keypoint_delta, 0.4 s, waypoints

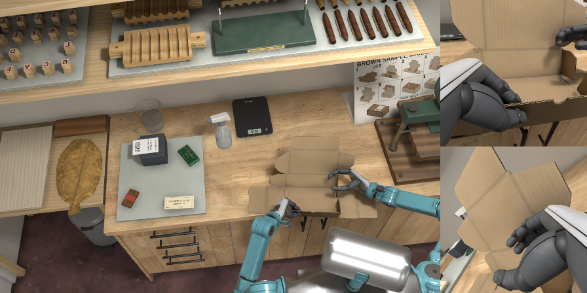R 323 1564 796, -99 10 -12, -12 8 99, 38, tips 15 20 124, 21 73 125, 4 73 125. L 179 1620 695, 71 71 3, 4 0 -100, 0, tips 14 -40 124, 20 -51 125, 4 -55 125. Base. Camera 1676, -7 84 53, 100 8 0

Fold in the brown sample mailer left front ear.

R497497510500498498500505497t500500500i500499500m500500500 L500501486501499512499499512t505472486i499519491m501509495 B500500500
